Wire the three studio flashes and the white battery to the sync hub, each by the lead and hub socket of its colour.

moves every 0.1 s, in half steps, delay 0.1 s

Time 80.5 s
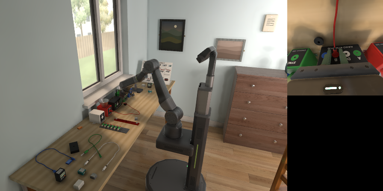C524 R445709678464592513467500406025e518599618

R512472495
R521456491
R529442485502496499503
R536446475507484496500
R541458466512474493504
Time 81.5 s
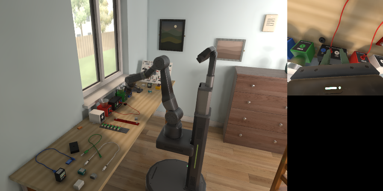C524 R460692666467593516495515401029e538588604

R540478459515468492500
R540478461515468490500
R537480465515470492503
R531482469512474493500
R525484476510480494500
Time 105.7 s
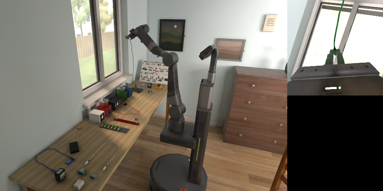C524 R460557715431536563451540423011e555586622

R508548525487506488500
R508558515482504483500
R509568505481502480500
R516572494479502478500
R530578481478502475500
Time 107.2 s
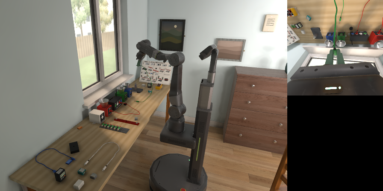C524 R488622700471591530464519409011e566584616

R526592435494500498500
R523594434
R520594435496500501500
R516592436494498500500
R509592438
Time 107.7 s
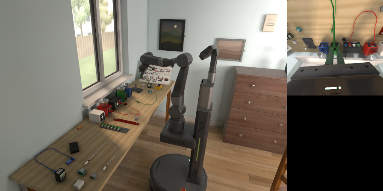C524 R495648682472592526464515408011e579584607

R498592439496500501500
R484588444495500503500
R472580451495498505500
R463574454495498505500
R451568459495498505500
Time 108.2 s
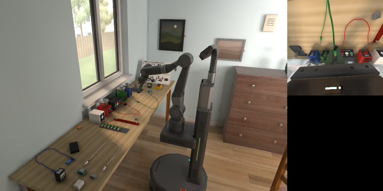C524 R491671667469593522465510407011e581584606

R443564466496498505500
R438560468496498507500
R434558469496498507500
R431556472496498507500
R430554474496500507500
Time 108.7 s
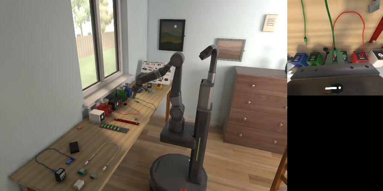C524 R475689658465592518466505406011e566584612

R434550477496500507500
R439546481496498505500
R447540487497498503500
R454532495499500504500
R457528505499500504500
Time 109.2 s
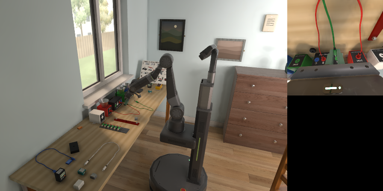C524 R459701653461591515466501406011e547587615

R460526510
R461524512
R465522513
R472516511
R481508507
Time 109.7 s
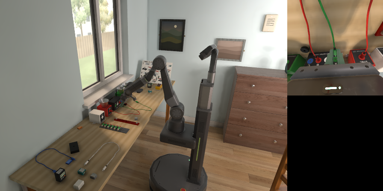C524 R448708656460590514466500406011e533592618

R493504502
hold
hold
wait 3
R501498498
hold
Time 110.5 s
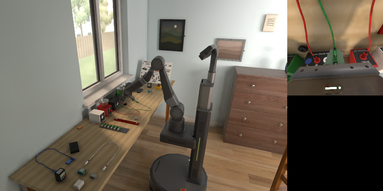C524 R446709656460590514466500406011e531593619

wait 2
R500498500
R495498503
R493498504
R492500506
R492500506
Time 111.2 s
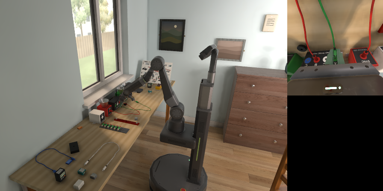C524 R445709657460590514466500406011e530593619

R492500506
R493498504
R493498504
R491498504
R491498504
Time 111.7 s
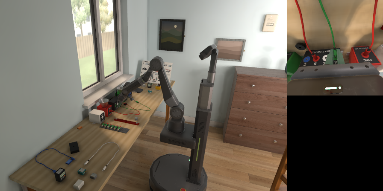C524 R442709658460590514466500406011e528594620

R491498504
R491498504
R489498503
R489498503
R489498503
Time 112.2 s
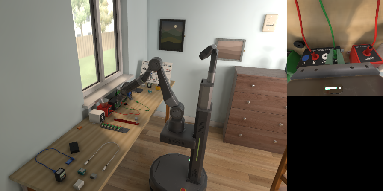C524 R440709659460591514466500406011e526595620

R487498503
R484500504
R484500504
R484500504
hold
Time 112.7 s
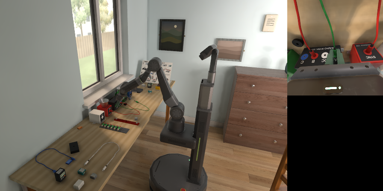C524 R438709660461591514466500406011e524596621

hold
R492500500
R499500498501500504514
hold
hold
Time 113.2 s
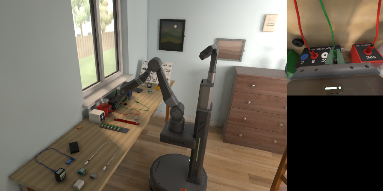C524 R438709660461591514466500406011e524596621

hold
hold
hold
R504496499
R509486498
R514474496
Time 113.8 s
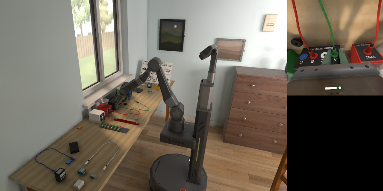C524 R438709660460590514466500406025e525596621

R522458494
R534450499500502500503
R552454521501508498500
R571468543501512498506
R583484558501516498500
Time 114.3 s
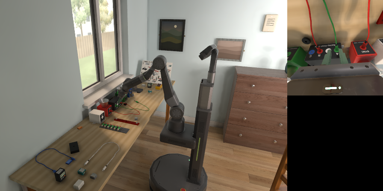C524 R445699661460591515464500407025e535591619

R588492566502518499508
R586494570502520499500
R587494568502520499503
R587494568502520499500
R585498567501520498500
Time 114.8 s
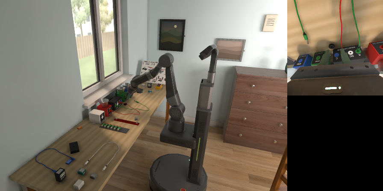C524 R468696678464591523449501414036e548587621

R576508569501518498500
R565522566500516500500
R548530557499512502500
R535530547499510502503
R520524533499506502500
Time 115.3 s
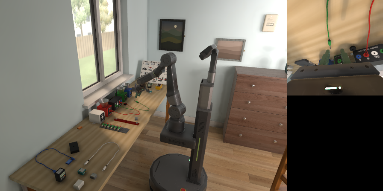C524 R486700696468591527437501422036e551587626

R512514518499504502500
R506506508
R503502503
hold
hold
